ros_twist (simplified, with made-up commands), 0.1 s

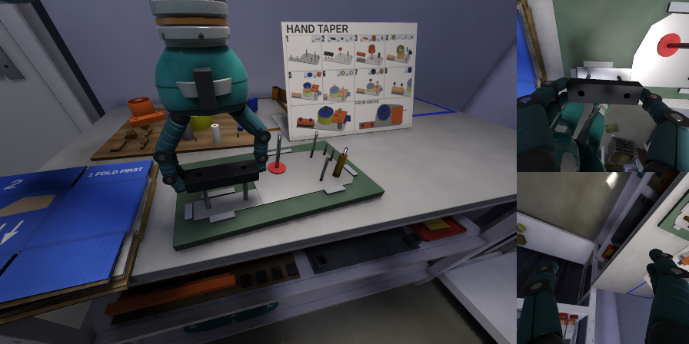R 344 -250 275, 32 -12 -94, 35 94 0, 126, tips 0 -75 146, 12 74 147, -12 74 147. L 328 178 95, 0 0 -100, 70 -72 0, 98, tips 0 60 146, 12 -55 146, -12 -56 147. Base. Head 28 40. Camera 183 40 254, 68 36 -64, 47 -88 0

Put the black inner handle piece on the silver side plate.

right_twist: {linear: {x: 0.000, y: 0.000, z: 0.000}, angular: {x: 0.00, y: 0.00, z: 0.00}}
right_gripper: {position: 0.126}
right_thumb: {thumb_x: 0.000, thumb_y: 0.000, thumb_z: 0.000}
right_index: {index_x: 0.000, index_y: 0.000, index_z: 0.000}
right_middle: {middle_x: 0.000, middle_y: 0.000, middle_z: 0.000}
left_twist: {linear: {x: 0.007, y: 0.003, z: -0.021}, angular: {x: 0.00, y: 0.00, z: 0.00}}
left_gripper: {position: 0.084}
left_thumb: {thumb_x: 0.000, thumb_y: 0.000, thumb_z: 0.000}
left_index: {index_x: 0.000, index_y: 0.000, index_z: 0.000}
left_middle: {middle_x: 0.000, middle_y: 0.000, middle_z: 0.000}
cmd_vel: {linear: {x: 0.000, y: 0.000}, angular: {z: 0.00}}
head: {pan: 0.00, tilt: 0.00}
